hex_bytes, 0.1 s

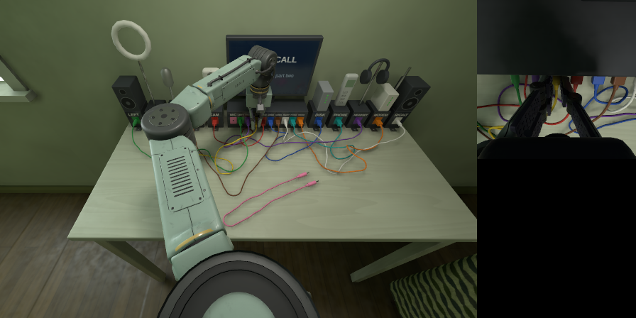R 69 517 627, 0 100 5, 100 0 1, 10. Base. Head 0 50. Camera 570, 0 76 65, 100 0 0

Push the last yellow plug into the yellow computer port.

820801803800800800F39800800800800800
